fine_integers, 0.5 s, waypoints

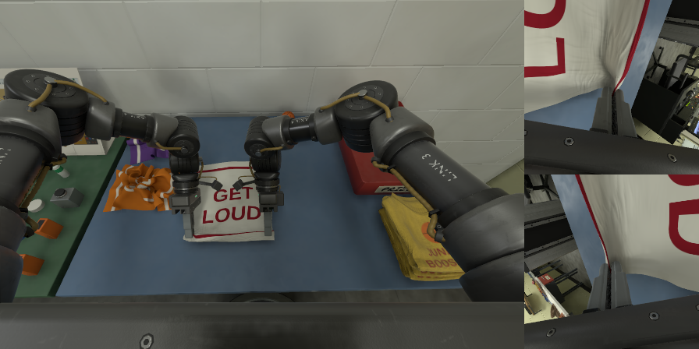R 349 -17 837, -72 -2 -69, 69 2 -72, 3. L 343 206 837, -72 -2 -69, -69 -2 72, 3. Base. Head 0 54. Camera 122 0 1430, 58 0 -81, 0 -100 0
34867,-1734,83664,-17250,-17710,7588,255,34263,20608,83708,17672,-17135,-7344,281,0,0,0,-14,9489

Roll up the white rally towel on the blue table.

31503,-1847,84281,-17683,-18126,7113,154,30937,20498,84273,18136,-17557,-6903,491,20,0,-1,-24,9489
